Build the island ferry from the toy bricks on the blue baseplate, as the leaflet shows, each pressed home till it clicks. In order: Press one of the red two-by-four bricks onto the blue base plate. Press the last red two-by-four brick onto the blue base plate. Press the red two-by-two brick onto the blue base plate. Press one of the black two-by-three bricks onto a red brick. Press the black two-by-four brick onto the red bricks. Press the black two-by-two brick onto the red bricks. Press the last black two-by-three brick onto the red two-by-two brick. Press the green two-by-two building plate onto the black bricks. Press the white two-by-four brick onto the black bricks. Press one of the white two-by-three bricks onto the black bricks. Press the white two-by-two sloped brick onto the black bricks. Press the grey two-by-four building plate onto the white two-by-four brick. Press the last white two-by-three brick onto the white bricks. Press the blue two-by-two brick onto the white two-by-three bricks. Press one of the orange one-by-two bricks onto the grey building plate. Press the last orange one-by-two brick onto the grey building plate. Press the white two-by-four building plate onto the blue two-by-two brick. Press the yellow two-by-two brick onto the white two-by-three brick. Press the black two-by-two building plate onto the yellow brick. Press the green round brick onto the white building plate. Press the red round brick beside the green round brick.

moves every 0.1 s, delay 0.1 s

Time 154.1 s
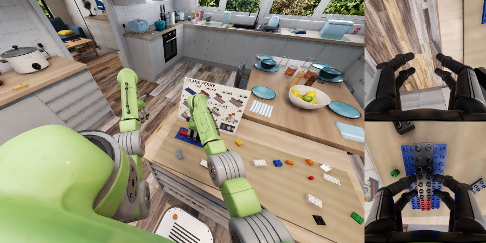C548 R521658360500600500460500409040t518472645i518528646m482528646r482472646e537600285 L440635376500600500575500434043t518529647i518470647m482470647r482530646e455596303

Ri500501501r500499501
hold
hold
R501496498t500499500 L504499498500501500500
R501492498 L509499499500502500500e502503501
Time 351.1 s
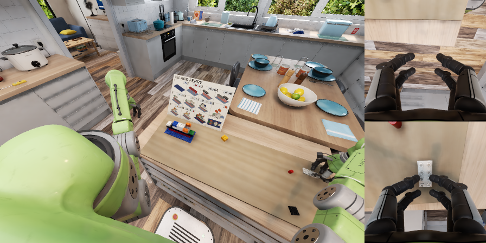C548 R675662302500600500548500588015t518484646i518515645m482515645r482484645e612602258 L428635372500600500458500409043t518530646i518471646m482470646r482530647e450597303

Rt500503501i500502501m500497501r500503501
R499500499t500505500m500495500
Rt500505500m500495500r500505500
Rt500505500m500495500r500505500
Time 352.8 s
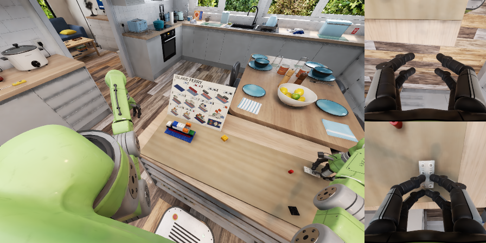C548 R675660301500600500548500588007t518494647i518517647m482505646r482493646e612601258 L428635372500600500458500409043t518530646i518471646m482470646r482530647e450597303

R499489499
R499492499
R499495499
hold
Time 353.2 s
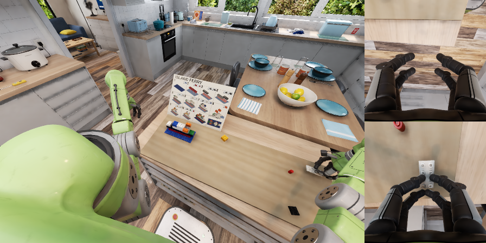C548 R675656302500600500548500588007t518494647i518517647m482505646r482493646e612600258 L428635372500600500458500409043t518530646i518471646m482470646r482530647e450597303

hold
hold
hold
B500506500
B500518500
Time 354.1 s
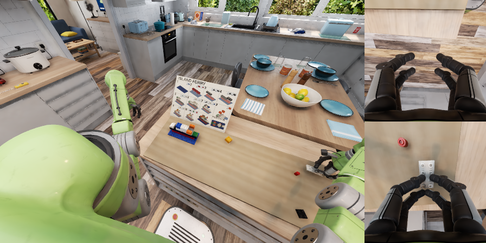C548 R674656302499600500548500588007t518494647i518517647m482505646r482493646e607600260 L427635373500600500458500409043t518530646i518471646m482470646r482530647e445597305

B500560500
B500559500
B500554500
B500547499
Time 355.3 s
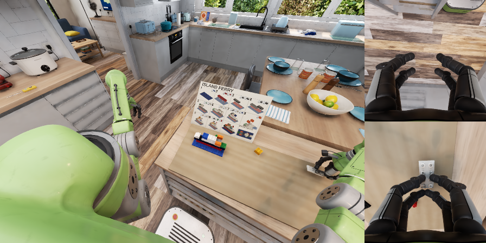C548 R675656302499600500548500588007t518494647i518517647m482505646r482493646e610600258 L427635373500600500457500409043t518530646i518471646m482470646r482530647e449597303

hold
hold
hold
hold
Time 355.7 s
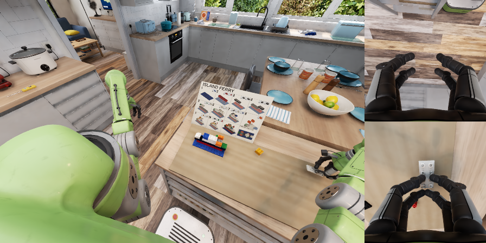C548 R675655302500600500548500588007t518494647i518517647m482505646r482493646e612600257 L428635372500600500458500409043t518530646i518471646m482470646r482530647e451597302

R497497500500499500500
R492492502500498500500
R484485505500495500500
R477479508500492500500
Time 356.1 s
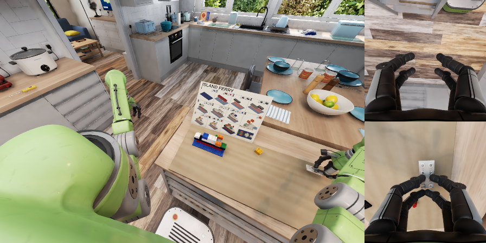C548 R673654302500600500547500589007t518494647i518517647m482505646r482493646e610600258 L428635372500600500458500409043t518530646i518471646m482470646r482530647e450597303

R469473511500490500500t500507497m500491496r500509496
R463470513500488500500t500508496i500486495m500489495r500511495
R456471516500485501500t500510495i500484493m500487493r500513494
R451473518499483501500t500511495i500482493m500485493r500514493
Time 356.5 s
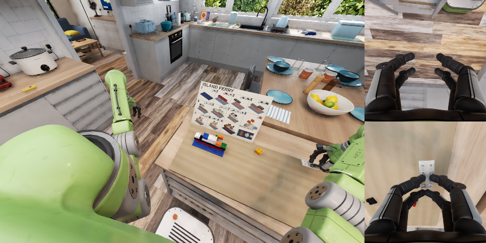C548 R663644307501600501535499594007t518494647i518516647m482505646r482493646e604600259 L428635372500600500458500409043t518530646i518471646m482470646r482530647e450597303

R448478520499482501500t500512494i500480492m500484492r500516492
R447485520499482501500t500514493i500479490m500482490r500518491
R448492519500482501500
R448496519500482501500
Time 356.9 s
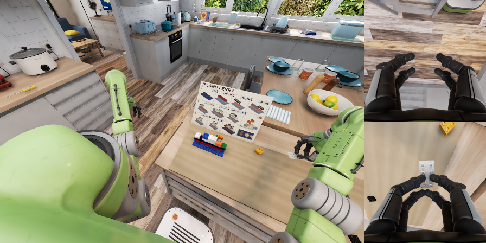C548 R640635316501600500508500600006t518494647i518516647m482504646r482494646e589598261 L428635372500600500458500409043t518530646i518471646m482470646r482530647e450597303

R448499519499482501500
R448500519499483501500
R448500519500483501500
R449499519500482501500t500512494i500482492m500485492r500515492
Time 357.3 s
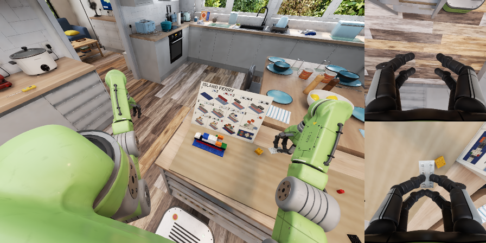C548 R621635323501600500486500599006t518494647i518516647m482504646r482494646e581598262 L428635372500600500458500409043t518530646i518471646m482470646r482530647e450597303

R449499519500482501500t500510495i500483493m500487494r500513494
R449500519500482501500t500506497i500490496m500493497r500507497
R449499519500483501500
R450500518500483501500
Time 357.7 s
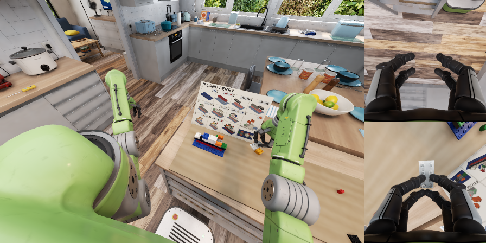C548 R600635331500600500462500592007t518494647i518516647m482505646r482493646e572598264 L428635372500600500458500409043t518530646i518471646m482470646r482530647e450597303

R450499518500482500500
R449499519501482500500
R449499519501483501500
R450500518500483501500t500507497i500489496m500491496r500509496
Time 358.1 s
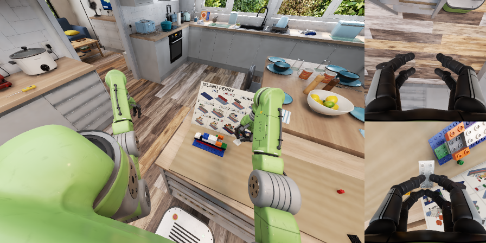C548 R579635340501600500440501580007t518494647i518516647m482505646r482493646e563598269 L428635372500600500458500409043t518530646i518471646m482470646r482530647e450597302

R450499518500482501500t500509496i500487495m500489495r500511495
R450499518501482501500t500510495i500485494m500487494r500513494
R452501517501484500500t500511495i500483493m500485493r500515493
R457503516501485500500t500513494i500481492m500484492r500516492
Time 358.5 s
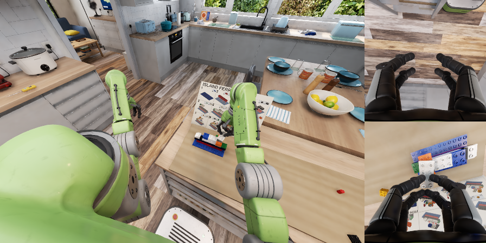C548 R556635349500600499420500560007t518494647i518516647m482504646r482493646e552596276 L428635372500600500458500409043t518530646i518471646m482470646r482530647e451597302

R464505513501487501500t500514493i500479491m500482490r500518491
R471505510501490501500
R480505507501493501500i500479490
R486505504501495500500
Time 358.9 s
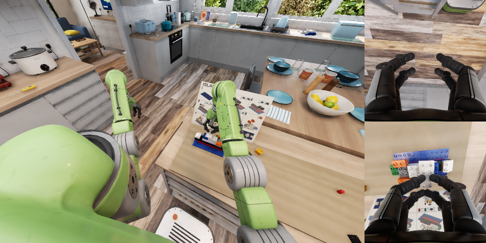C548 R543637354500600499412500547006t518494647i518516647m482504646r482493646e548596280 L428635372500600500458500409043t518530646i518471646m482470646r482530647e451597302

R493505501
Rt500510495i500485494m500488494r500512494
R501501498501500501500t500506497i500490496m500493497r500507497
hold
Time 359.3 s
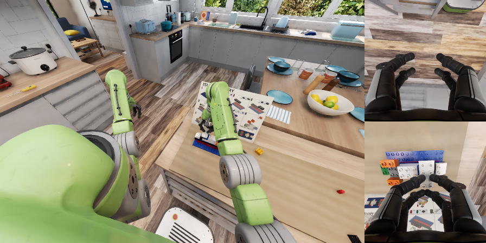C548 R539639356500600500410500543007t518494647i518516647m482504646r482493646e545597281 L428635372500600500458500409043t518530646i518471646m482470646r482530647e451597302

Re500477497
hold
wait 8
R502500498
R502501497
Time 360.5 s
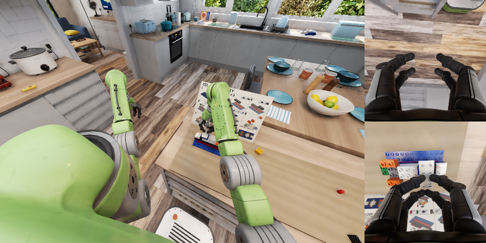C548 R539639356500600500410499543007t518494647i518516647m482505646r482493646e546598281 L428635372500600500458500409043t518530646i518471646m482470646r482530647e451597302

R503501496
R502501496
R502501497
R502501497
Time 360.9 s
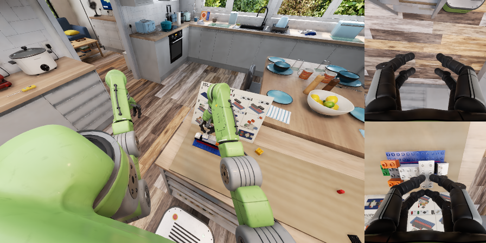C548 R540640355500600500410499543007t518494647i518516647m482505646r482493646e546599280 L428635372500600500458500409043t518530646i518471646m482470646r482530647e451597302

hold
R501501498
hold
R500501498
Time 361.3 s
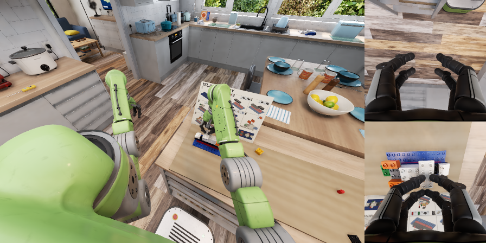C548 R540641355500600500410499543007t518494647i518516647m482505646r482493646e546599280 L428635372500600500458500409043t518530646i518471646m482470646r482530647e451597302

hold
R500501498
hold
hold
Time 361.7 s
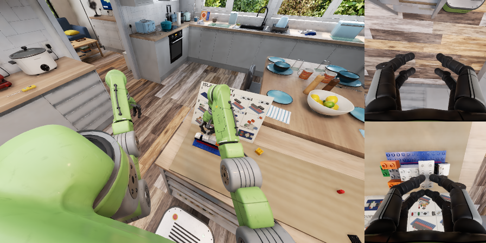C548 R540641355500600500410499543007t518493647i518516647m482505646r482493646e546600280 L428635372500600500458500409043t518530646i518471646m482470646r482530647e451597302

R501501498t500508496i500488495m500490495r500510495
Rt500510496i500486495m500488494r500512495
Rt500511495i500484494m500486493r500514494
R500501499t500512494i500482493m500485492r500516493
R500502499t500514493i500480491m500483490r500517491
R501503498t500512494i500482492m500485492r500515492
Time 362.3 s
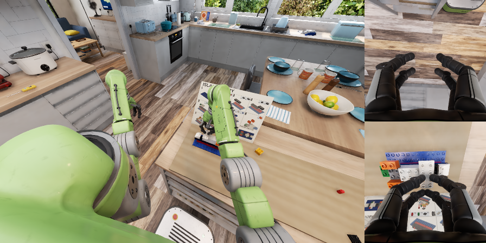C548 R540641355499600500410499543007t518494647i518516647m482504646r482494646e546600280 L428635372500600500458500409043t518530646i518471646m482470646r482530647e451597303

R501506498t500513493i500480491m500483491r500517491
R501509498t500514493i500479491r500518491
R501512498m500482490
R501512498
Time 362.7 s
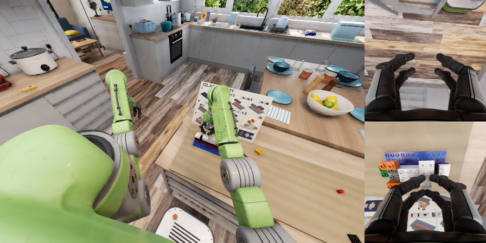C548 R540642355499600501410499543007t518494646i518516647m482504646r482494646e547601281 L428635373500600500458500409043t518530646i518471646m482470646r482530647e451597303

hold
hold
hold
R500508498
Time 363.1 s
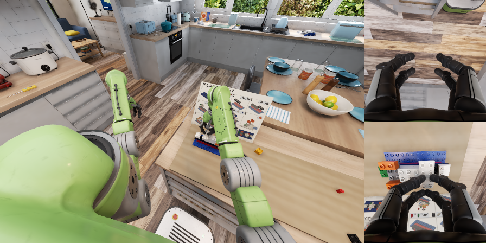C548 R540643356499600501410499543007t518494646i518517647m482504646r482494646e547601281 L428635373500600500458500409043t518530646i518471646m482470646r482530647e451597304

R500504498m500483491r500517491
R500502498t500506496i500486494m500492494r500509494
R501500498t500491499i500499498m500508499r500493499
Rt500482500i500509500m500520501r500482501
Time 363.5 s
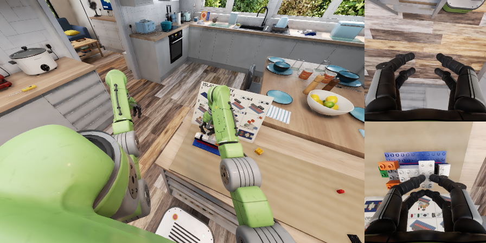C548 R540642355499600500410499543007t518493646i518516646m482505645r482493645e546600281 L428635373500600500457500409043t518530646i518471646m482470646r482530647e451597303

Rt500480501i500511501m500520502r500481502
Rt500487501i500512501
R500499498t500496500
Ri500501500
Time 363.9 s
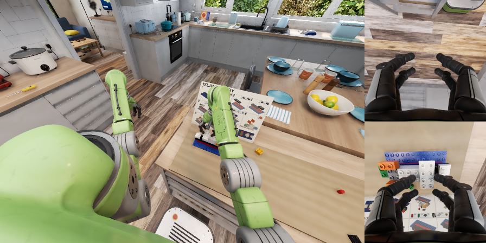C548 R540643355500600500410499543037t518473646i518527647m482525647r482475646e546601280 L428635372500600500458500409043t518530646i518471646m482470646r482530647e451597302

hold
Ri500498500
hold
hold
R501496498
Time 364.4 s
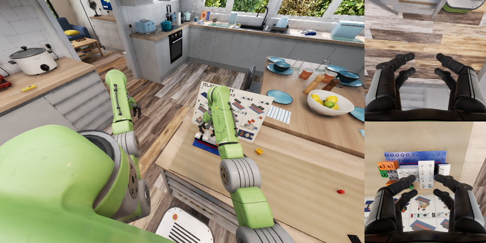C548 R540643355500600500410500543037t518474646i518526646m482526647r482474647e546601280 L428635372500600500458500409043t518530646i518471646m482470646r482530647e451597302

R502493498500498501500
R505489497500495500500
R510488495500491500500
R515486494500486500500
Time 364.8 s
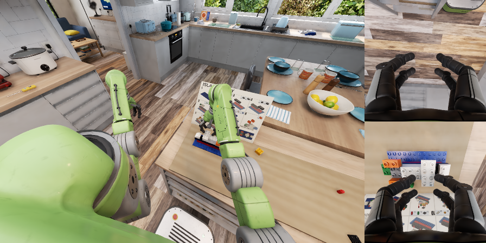C548 R542639354499600500407499536037t518474646i518526646m482526647r482474647e547598279 L428635372500600500458500409043t518530646i518471646m482470646r482530647e451597302

R519486492500481500500
R525487491501475500500
R529490490500471500500t500498500i500502500m500503500r500498500
R532494489500468500500
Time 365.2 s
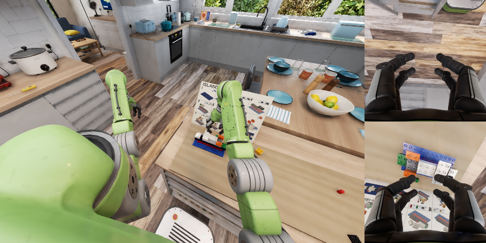C548 R550635352499600501400499510037t518474646i518526646m482526647r482474647e550595277 L428635372500600500458500409043t518530646i518471646m482470646r482530647e451597302

R533497489500466499500i500502500r500498500
R533499488500466499500
R533499488500466499500
R533500488500466500500
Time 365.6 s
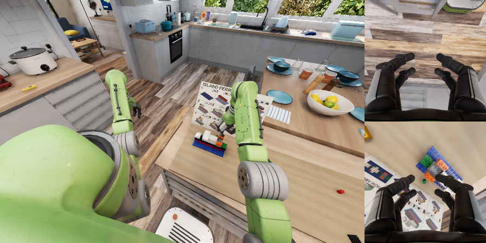C548 R563634348499600501407499463041t518472646i518528647m482529647r482472647e556592273 L428635372500600500458500409043t518530646i518471646m482470646r482530647e451597302

R533500489500466500500e514496494
R533499489500466499500e513500496
R534499488500466499500e513502496
R533499488500466499500e514501496
